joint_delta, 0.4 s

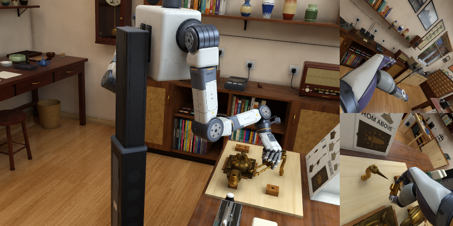R joints 5 3 -12 89 -32 -103 91, 436 -276 92, -11 0 -99, 7 -100 -1, 23, tips 15 20 124, 14 71 125, 6 45 63, -10 43 56, -22 42 51. L joints -29 12 86 131 102 -67 43, 266 491 533, 79 -59 -14, -60 -80 -4, 96, tips 15 12 123, 21 -106 124, 4 -106 125, -13 -107 122, -28 -104 102. Torso joints 885. Base. Camera -566 -1277 782, 42 84 -34, 90 -43 6

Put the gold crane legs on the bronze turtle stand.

R417518493758525499464485t502525493i504475492m500500500r500500500l500500500 L500500499501499500500500
